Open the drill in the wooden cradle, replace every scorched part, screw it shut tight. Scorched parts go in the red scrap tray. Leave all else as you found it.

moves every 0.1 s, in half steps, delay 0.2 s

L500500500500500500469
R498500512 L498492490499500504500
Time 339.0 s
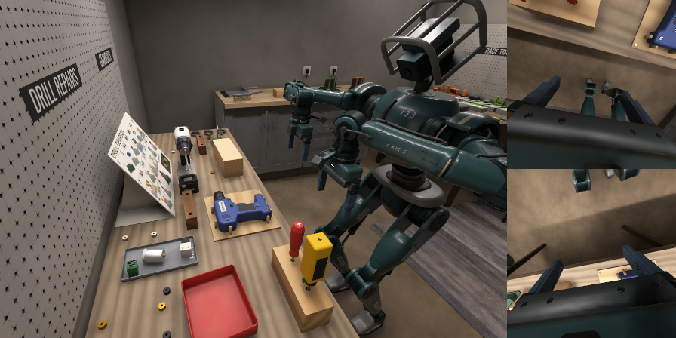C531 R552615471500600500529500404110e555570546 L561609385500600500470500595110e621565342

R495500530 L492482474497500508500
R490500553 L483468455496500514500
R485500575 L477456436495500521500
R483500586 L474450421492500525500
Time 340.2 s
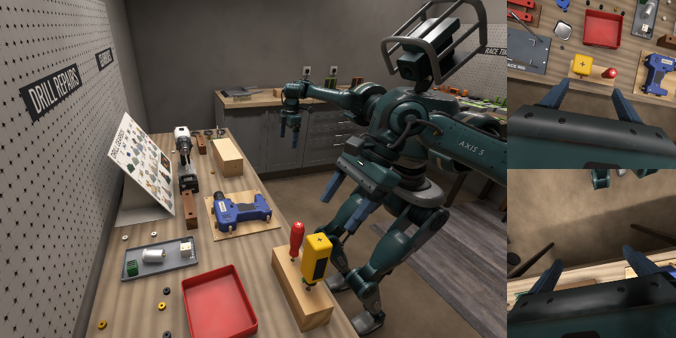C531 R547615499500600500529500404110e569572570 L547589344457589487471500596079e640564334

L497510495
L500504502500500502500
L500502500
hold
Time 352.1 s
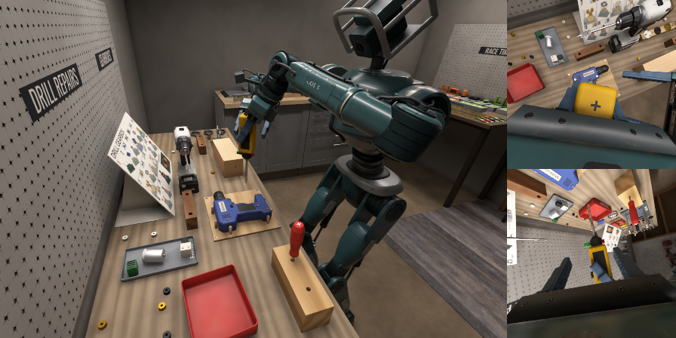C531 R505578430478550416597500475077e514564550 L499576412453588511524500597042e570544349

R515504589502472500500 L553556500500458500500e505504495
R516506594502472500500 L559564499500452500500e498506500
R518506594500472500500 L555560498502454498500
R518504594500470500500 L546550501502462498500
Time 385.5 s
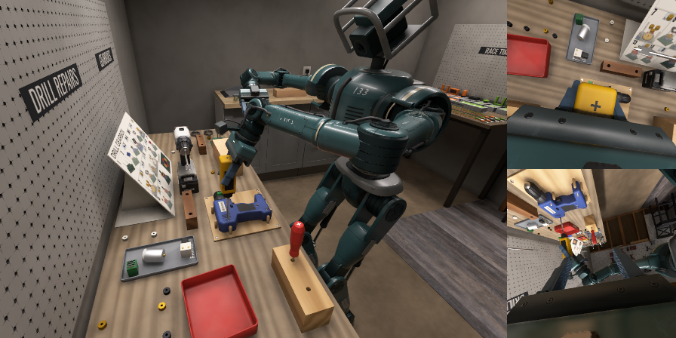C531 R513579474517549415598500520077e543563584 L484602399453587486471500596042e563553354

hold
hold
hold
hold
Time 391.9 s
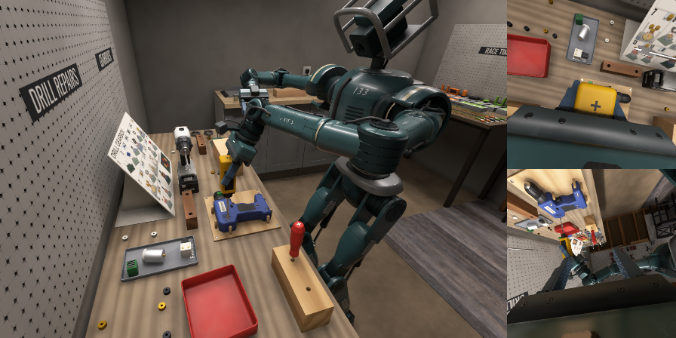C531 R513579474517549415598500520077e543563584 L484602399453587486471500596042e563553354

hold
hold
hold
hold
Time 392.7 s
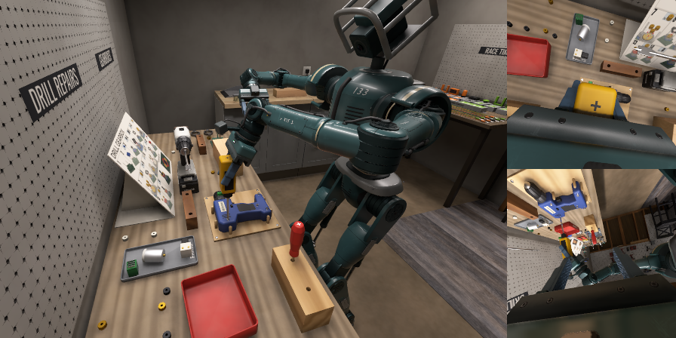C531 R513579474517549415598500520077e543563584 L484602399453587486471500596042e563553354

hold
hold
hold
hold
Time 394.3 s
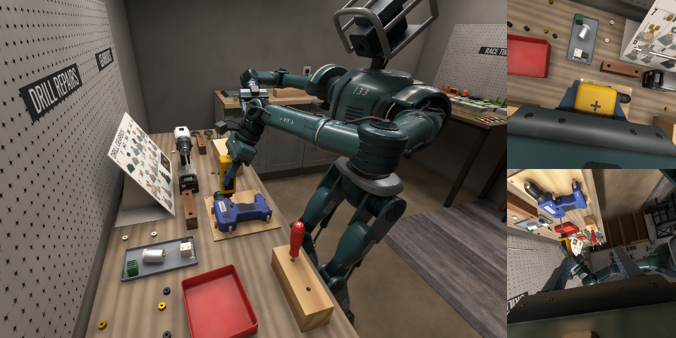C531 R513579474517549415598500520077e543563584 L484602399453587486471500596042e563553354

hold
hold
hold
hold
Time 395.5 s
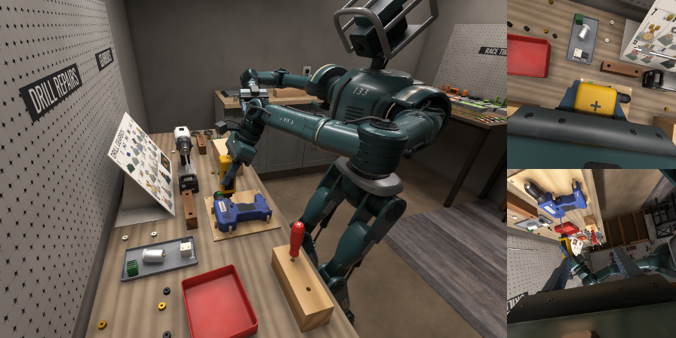C531 R513579474517549415598500520077e543563584 L484602399453587486471500596042e563553354

hold
hold
hold
hold
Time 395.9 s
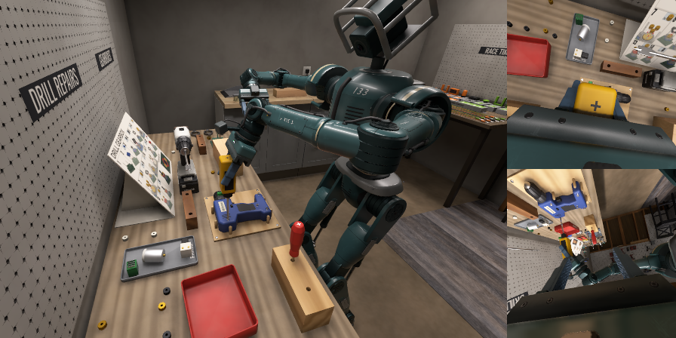C531 R513579474517549415598500520077e543563584 L484602399453587486471500596042e563553354

hold
R503508492504494501497 L500498500e502492498
R509516481510486503500 L500482500e500484502
R515524470514480504500 L498468500e502482500
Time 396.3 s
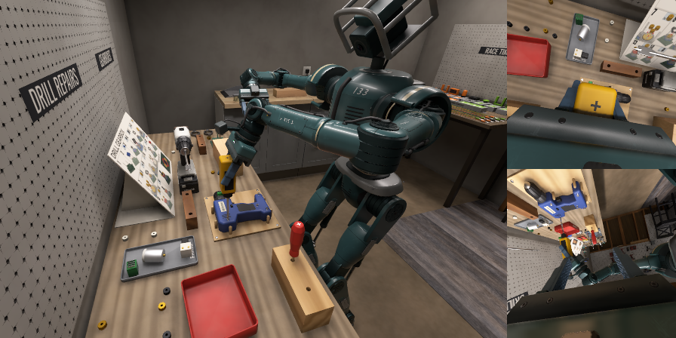C531 R513579474517549415598500520077e543563584 L484602399453587486471500596042e563553354

R520530463517472505500e442508453 L500462500e502480502
R523540453521464507500 L502458498
R523548443524458512500 L501454492
R522554437526452516500 L507454465
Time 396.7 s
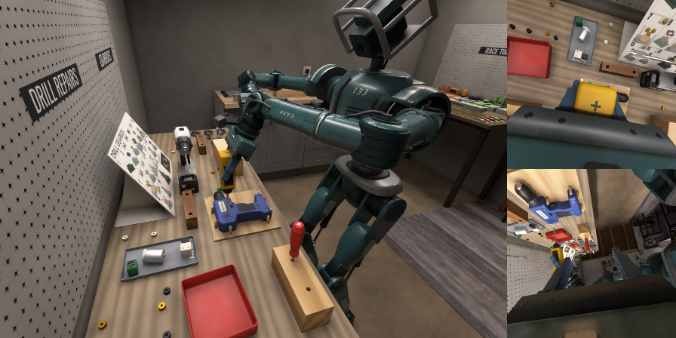C531 R516585467530559426593500538074e529566573 L484596399454588486471500596042e563549355

R516554436525450520500 L514454433
R508556434525448522500 L524462413
R500556435523448524500e448492375 L528468407
R493556438520448527500e462488377 L534474408
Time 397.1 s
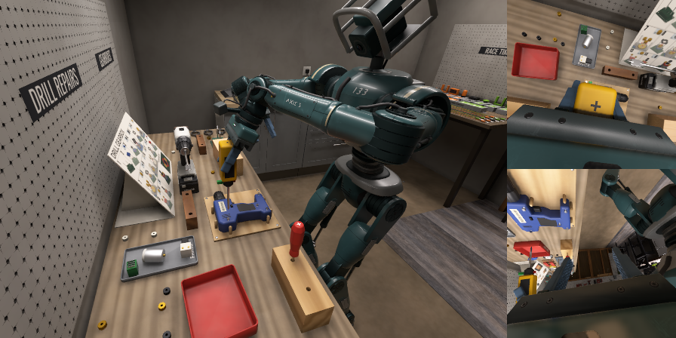C531 R520597453544576452573501569074e513568548 L486586389454588486471500596042e571546348

R485556441518448529500e475490375 L542478409
R477556440516448531500e486494379 L552482413
R469554439511448532500e497492388 L557484418
R460554441507448533500e505494400 L563488421
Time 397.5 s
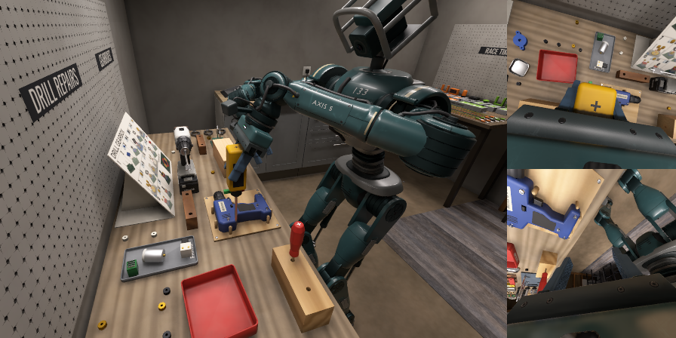C531 R518609440540590483540500592074e507566521 L495581369454588486471500596042e586547339

R452552442503448533500e512498409 L570492426
R450550444501452533500e516500422 L577498433
R451546450497456530500e516504436 L582502440
R454538459496462524500e514502448 L585510446
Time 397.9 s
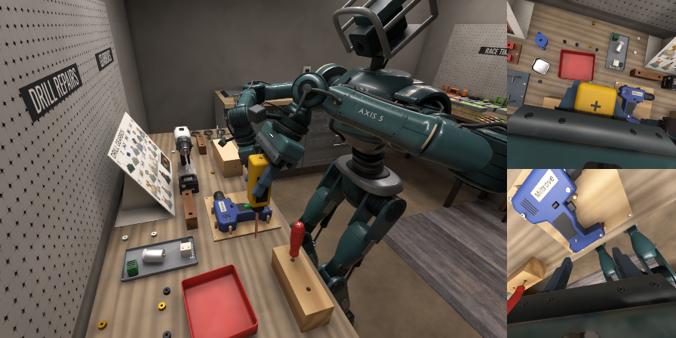C531 R508620427521598500501500600074e509565500 L509579353454588486471500596042e605549333

R461530466495470519500 L584520452
R469522475496478516500 L579534461
R478516483497486510500 L569546472
R489508492497494506500 L547548483
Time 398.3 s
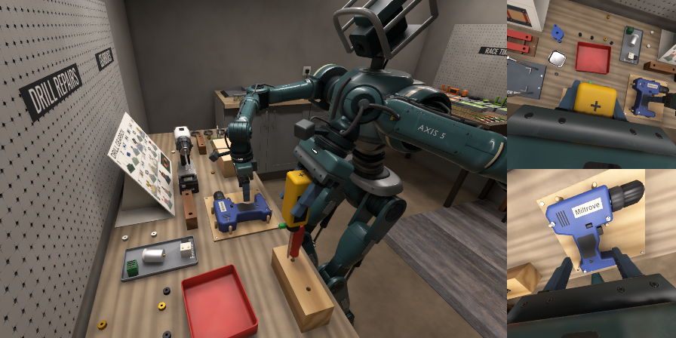C531 R499628418503600501475500597074e512566491 L528583341454588486471500596042e626555332

L524540491
L508522499500500500500
R500500500
hold
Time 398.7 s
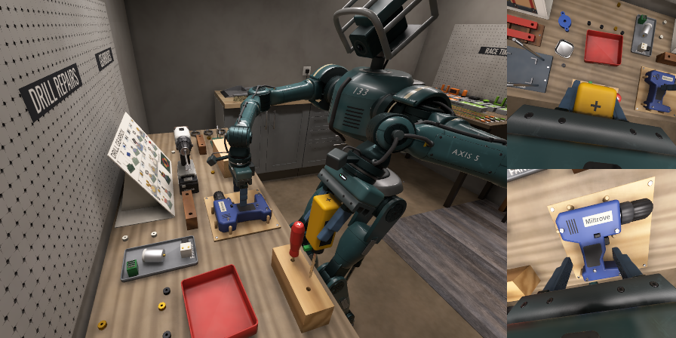C531 R497630417500600500470500596074e513566490 L536592338454588486471500596042e634557333

hold
L499508494500498500500
L498518490
L499524492
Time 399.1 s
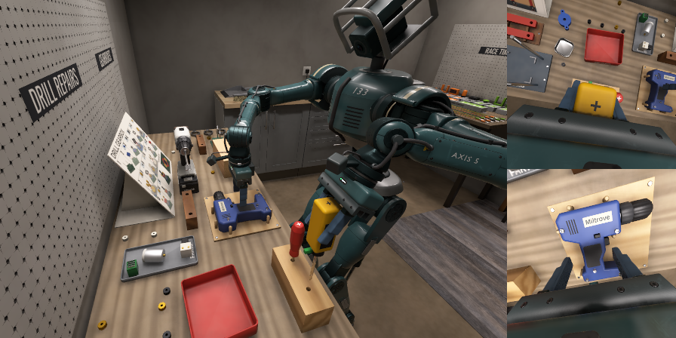C531 R497630417500600500471500596074e513566490 L536593337454588486471500596042e635557333

L500524498
L500524500
L502528500
L500538500
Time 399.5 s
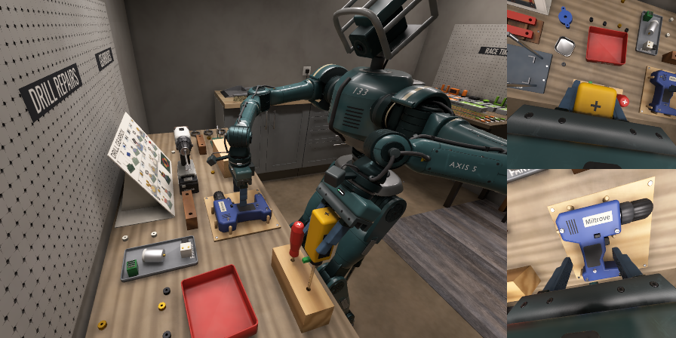C531 R497630417500600500471500596074e513566490 L536599336454588486470500596042e635558333

L500548502
L500548500
L500542500
L500530500
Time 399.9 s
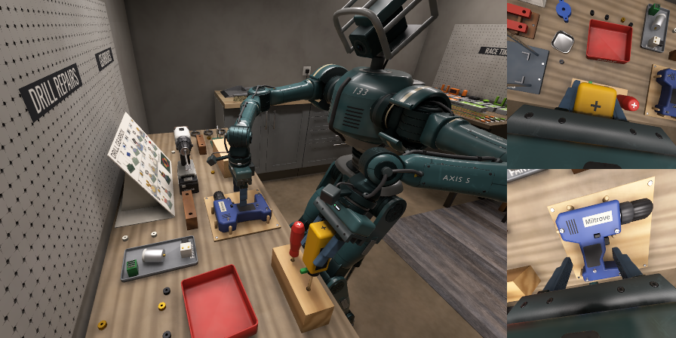C531 R497630417500600500471500596074e513566490 L536609336454588486470500596042e635558333

L500520500
L500508500
L500502500500500500531
hold
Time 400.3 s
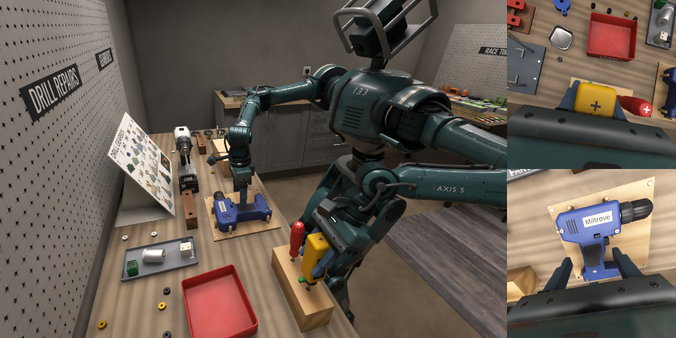C531 R497630417500600500471500596074e513566490 L536614336454588486470500596042e635559333

hold
hold
L502502500
hold
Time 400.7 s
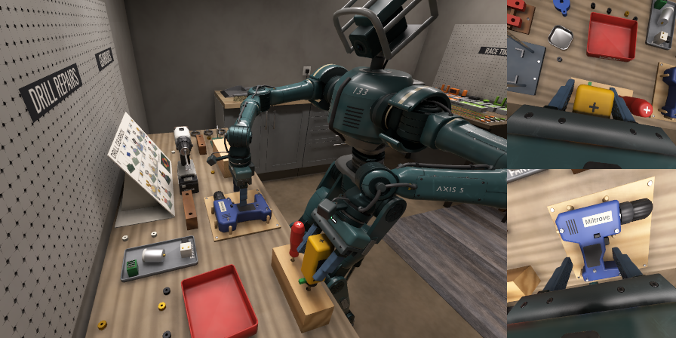C531 R497630417500600500471500596074e513566490 L536614336454588486471500596070e635559333

hold
hold
R500510502
R502520502
R502524502
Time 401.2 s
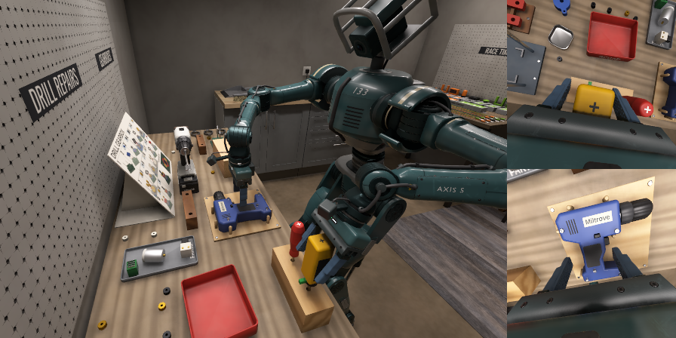C531 R497630417500600500471500596074e513566490 L536614336454588486470500596073e635559333

R502522502
R502526502
R502532502
R500534500
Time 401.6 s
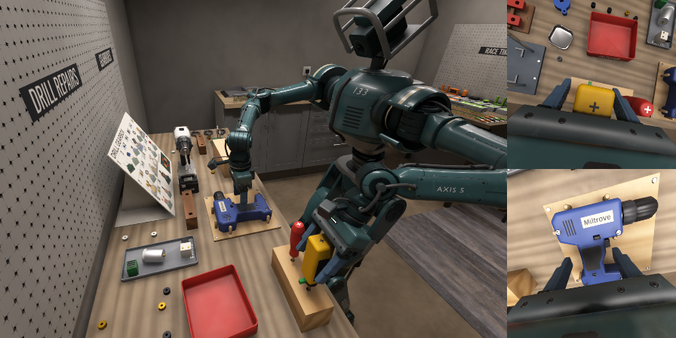C531 R498635417500600500471500596074e513569490 L536614336454588486470500596073e635559333

R500532500
R500528500
R500520500
R500512500
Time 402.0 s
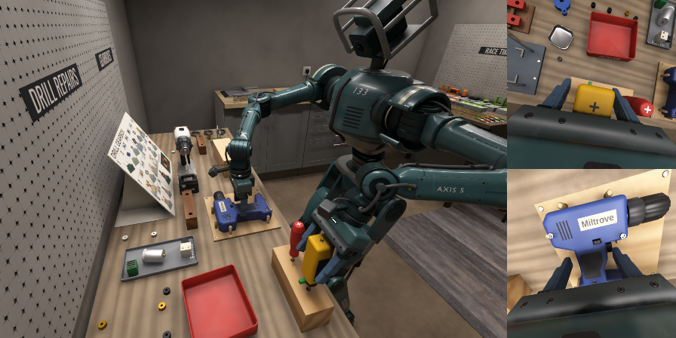C531 R498642417500600500471500596074e514573490 L536614336454588486470500596073e635559333

hold
hold
R500500500500500500460
R500500500500500500460
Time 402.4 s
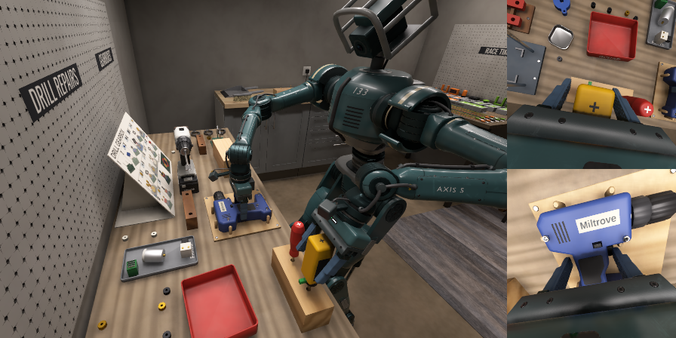C531 R498644417500600500471500596074e514574489 L536614336454588486470500596073e635559333

R500500500500500500460
R502500498500500500460
R500500498500500500490
R500500500500500500490
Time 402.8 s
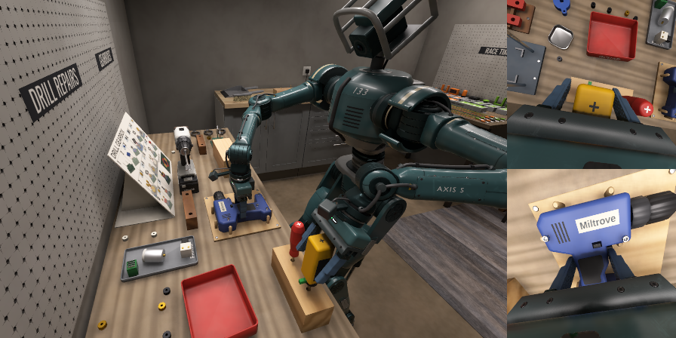C531 R498644417500600500471500596058e514574489 L536614336454588486471500596073e635559333

R500500500500500500490
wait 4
R500494500
R500486500
R500482500
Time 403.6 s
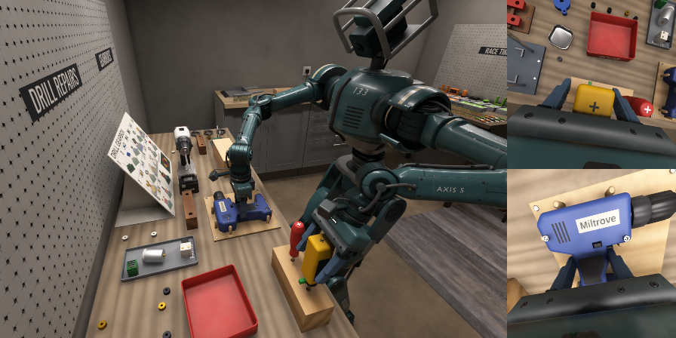C531 R498644417500600500471500596057e514574489 L536614336454588486471500596073e635559333

R500484500
R500490500
hold
hold
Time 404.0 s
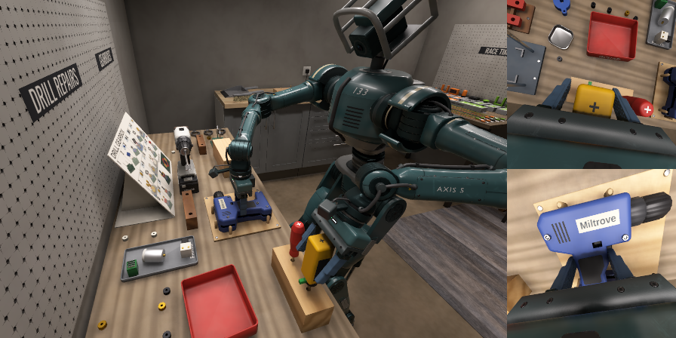C531 R498641417500600500471500596057e514573490 L536614336454588486471500596073e635559333

R500478500
R499456504
R494452525e485468534
R492464551e478470553
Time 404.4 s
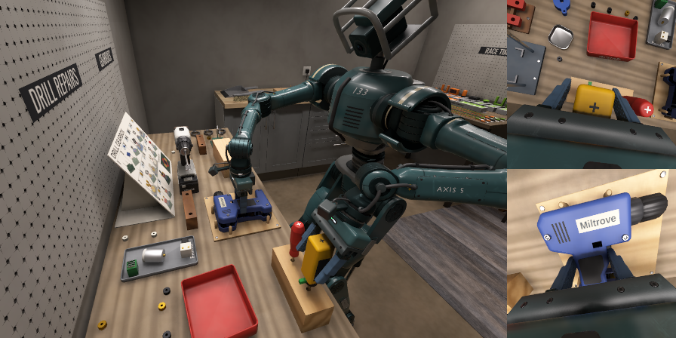C531 R498636418499600500471500596057e513570491 L536614336454588486471500596073e635559333

R489476573
R489488583
R488494589
R489496585
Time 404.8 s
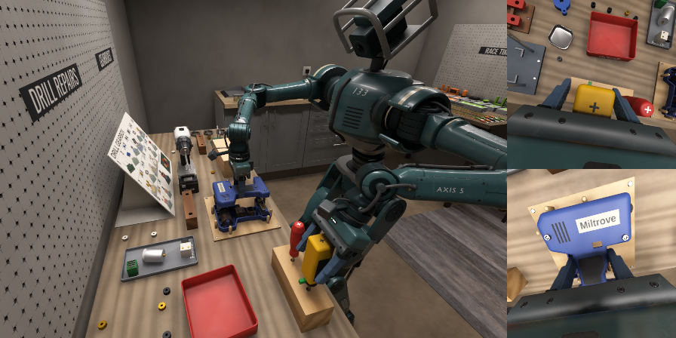C531 R496630432499600500471500596057e508566506 L536614336454588486471500596073e635559333

R489494571
R492496553
R496498528
hold
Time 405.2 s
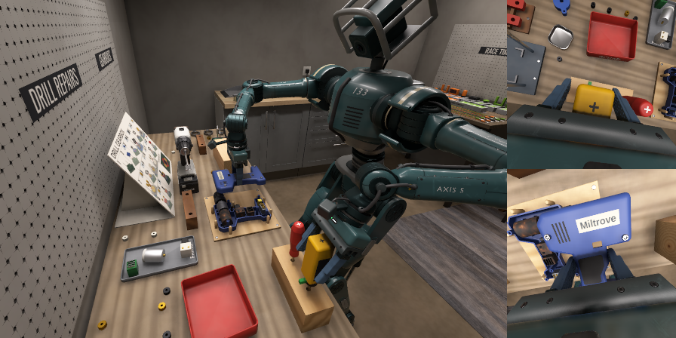C531 R493629448500600500471500596057e507565521 L536614336454588486471500596073e635559333

hold
hold
R502484512499500504500 L510480503
R504468527497500508500e501474535 L523458508
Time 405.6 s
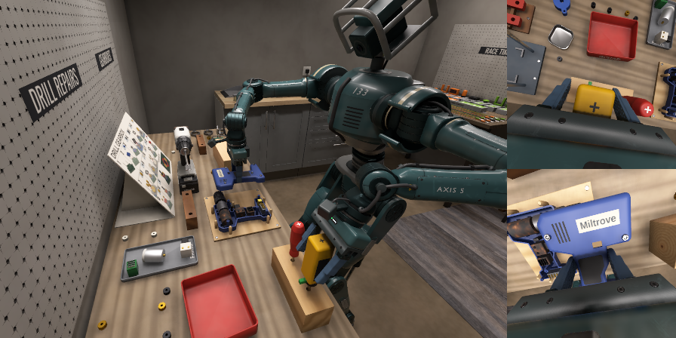C531 R493629449500600500471500596057e507565522 L536614336454588486470500596073e635559333

R506450541496500512500 L537432512
R509442550496500514500 L542416515500498500473
R508438554496500514500 L536406518500496498500
R508438554496500514500 L522406528501492494500
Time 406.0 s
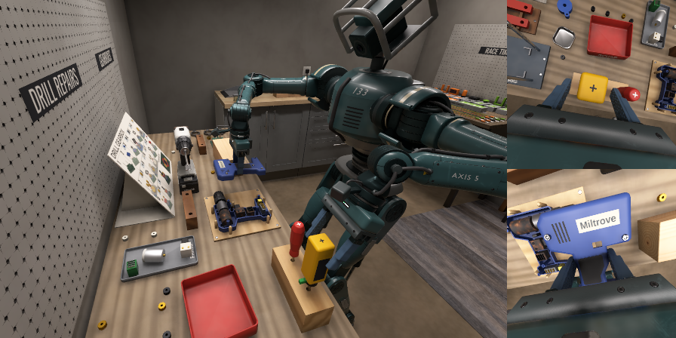C531 R495620457492600497471500596057e508559533 L543601339454588486470500595073e642558335

R506438554496500516500 L501428549504480488500
R506438554496500516500 L483456572507466483500e400476479
R508438554496500514500 L470488589509458479500e371468482
R508438556496500514500 L465512596513452480500e361466495
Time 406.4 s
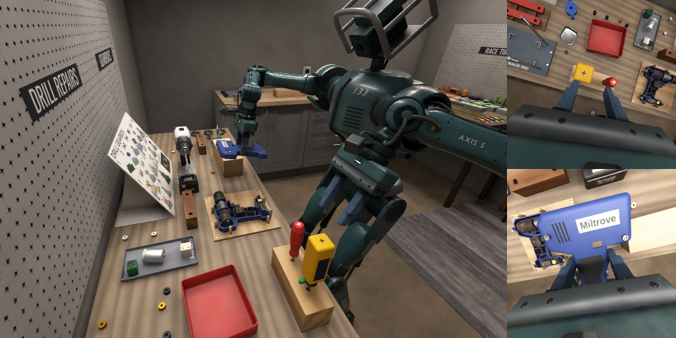C531 R496606468480598494471500596057e513553547 L544585349463591482456500590046e631556332

R508438554496500514500 L461530595515450480500e366474506
R508436554496500514500 L456540592517452482500e372484517
R508438554496500516500 L452546586519454483500e383492527
R508440552496500514500 L447550583521452485500
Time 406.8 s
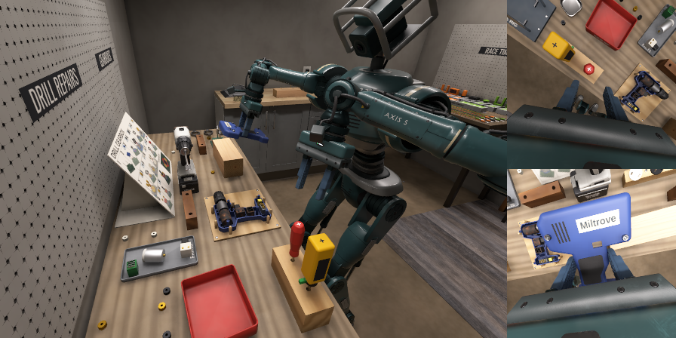C531 R498593480470595490470501596057e520548561 L535590369483597483427500569046e602550333

R508450542498500512500 L441552580520452487500
R506464529499500508500 L438554575522454491500
R502482516499500504500 L435556571523456493500
L431556566523456493500
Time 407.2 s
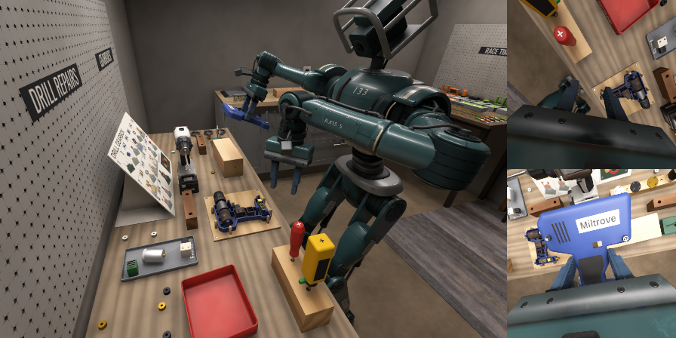C531 R500582490462592488470500596057e528546570 L523602387498600494408501539046e580552341

L426556561523458495500
L422556557522458499500
L419556552522458501500e455536542
L418556548522458501500e459534542
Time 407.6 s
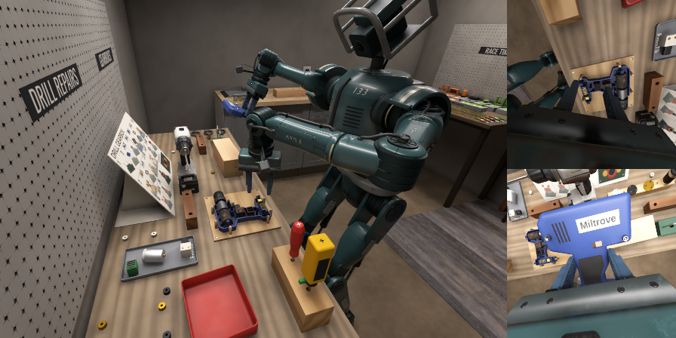C531 R499582490461591488470500595057e528546571 L507614401502599511400501508046e567560350

R502500500 L419556542522460503500
L424550533517466505500
L440536523513474506500
L457526514509482505500
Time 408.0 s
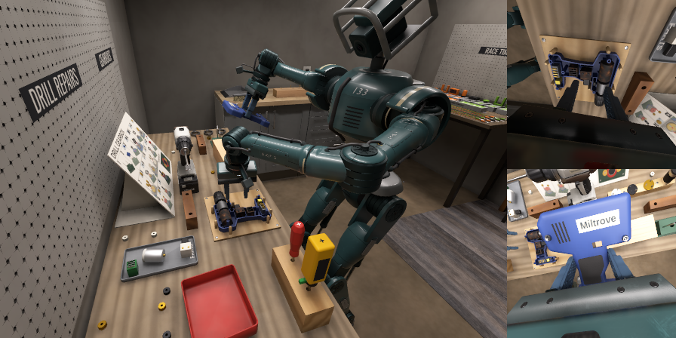C531 R500582490461591488470500595057e528546571 L490626410496597525402501479046e558568360

L477512505505490505500
hold
L498498498
hold
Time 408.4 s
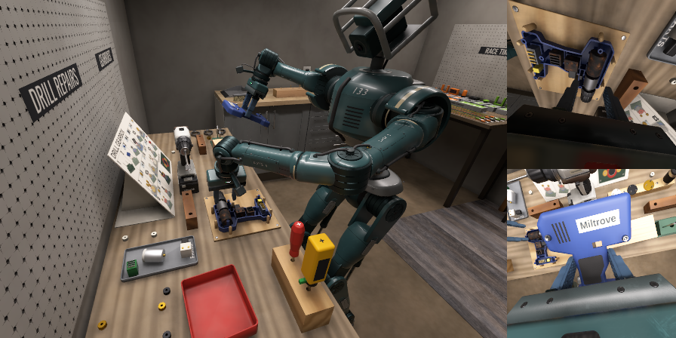C531 R500582490461591488470500595057e528546571 L485630412492595528404500471046e556571363

L498502498
L498510498
L501520496
L501526496
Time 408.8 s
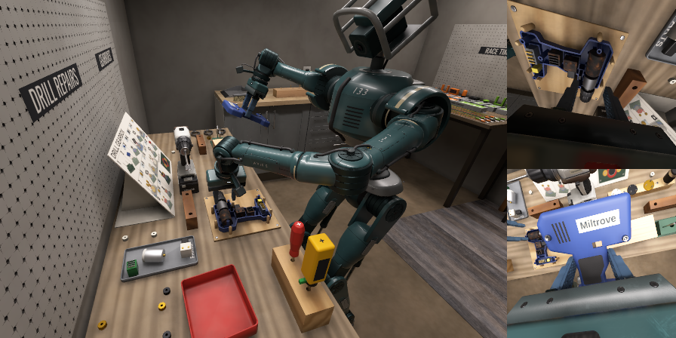C531 R500582490461591488470500595057e528546571 L484631412491595528404500471046e556571363

L499526496
L498530498
L500536498
L500540500
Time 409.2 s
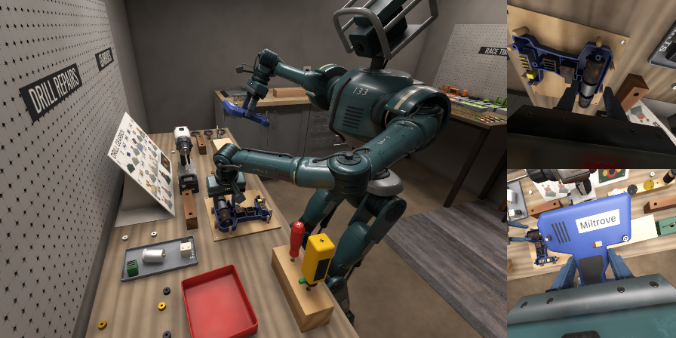C531 R500582490461591488470500595057e528546571 L484637411491595528404500471046e556574364

L498538500
L500534500e499508506
L500524500
L500512500
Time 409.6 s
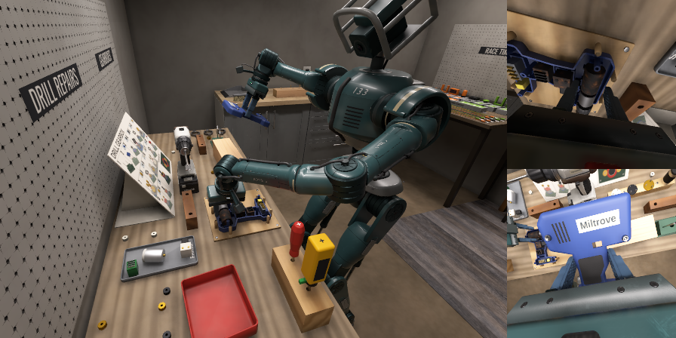C531 R500581490461591488470500595057e528546571 L484645411491596528404500471046e556578366

hold
L500502500500500500460
L500502500500500500460
L500502500500500500460
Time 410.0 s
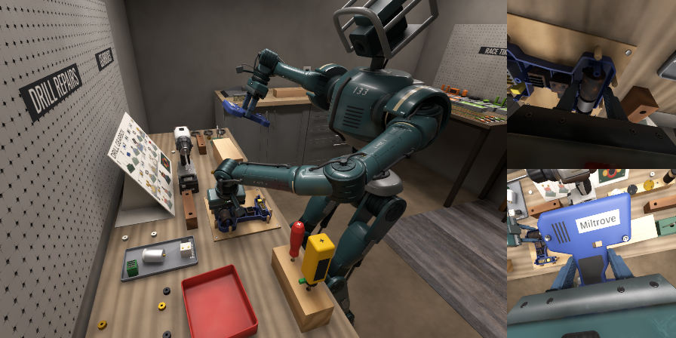C531 R500582490461591488470500595057e528546571 L484646411491595528404500471045e556578366

L500500500500500500463
L500500500
hold
hold
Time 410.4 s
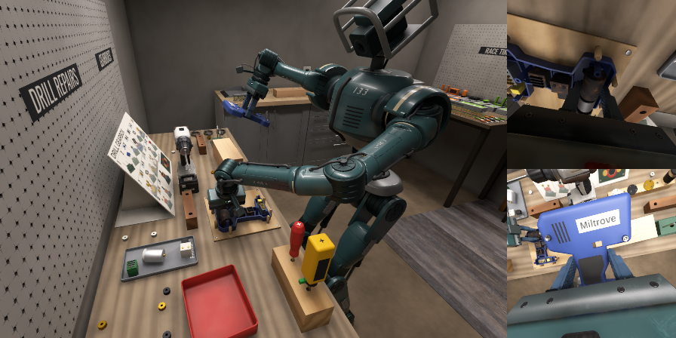C531 R500582490461591488470500595057e528546571 L484646411491596528404500471035e556578366

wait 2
L500488500
L500474498
L498458498
L500444498
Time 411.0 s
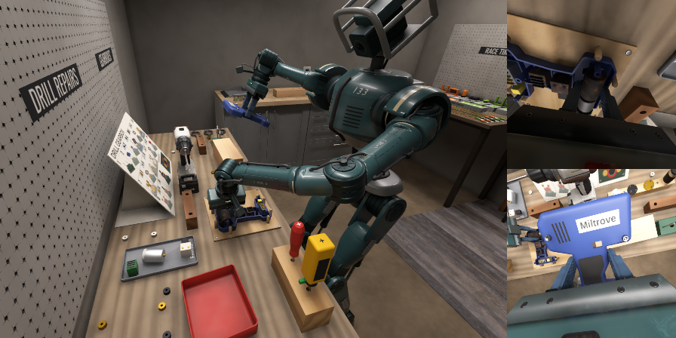C531 R500582490461591488470500595057e528546571 L485645411491596528404500471035e556577365

L507428497
L520420489
L546432475
L571448458e555468434
